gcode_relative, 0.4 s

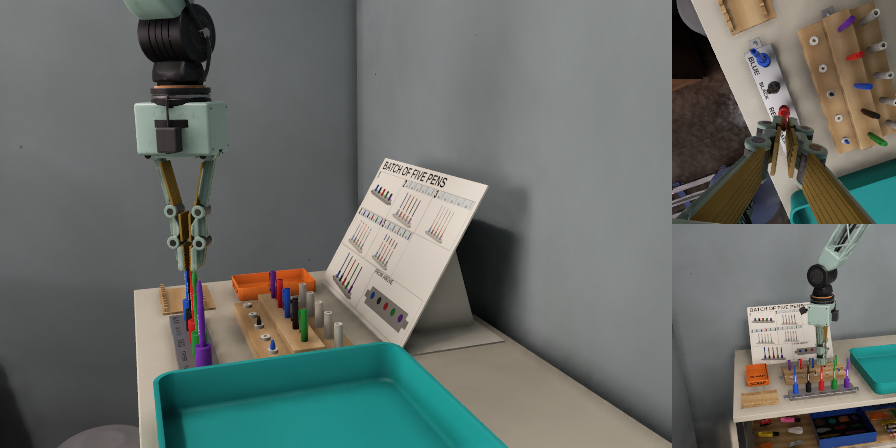R 575 -499 960, 0 0 -100, -47 -88 0, 7. Camera -449 -431 1223, 94 -28 -21, -29 -96 -1

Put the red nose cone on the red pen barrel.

G91 G1 X0.0 Y0.0 Z0.0 A0.0 B0.0 C-1.2 S13.6
